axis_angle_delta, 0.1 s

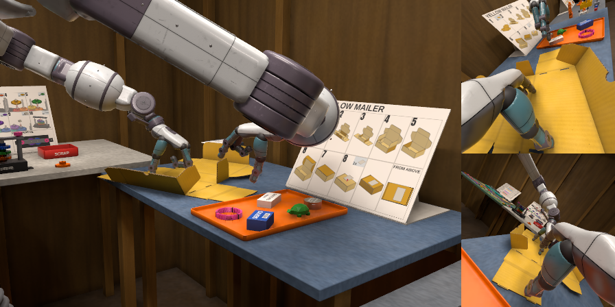R 634 -249 94, 1 46 -89, 0 89 46, 68, tips 21 -3 154, 21 118 155, 8 55 93. L 676 25 19, -13 -5 -99, -39 92 0, 80, tips 24 11 151, 22 -123 154, 9 -54 93. Base. Camera -427 -907 362, 83 53 -19, 54 -84 0

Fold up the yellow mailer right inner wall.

right position: 1.3 -0.1 -1.6; rotation: -1.00 0.01 0.00 4.7; gripper: 6.0; thumb: 0.0 0.8 0.0; index: 0.0 -0.7 0.0; middle: 0.0 0.0 0.0
left position: -0.4 0.4 -1.8; rotation: 0.50 0.80 0.33 1.1; gripper: 6.4; thumb: 0.2 -0.2 0.1; index: -0.1 1.1 0.2; middle: 0.0 0.0 0.0
base: 0.0 0.0 0.0
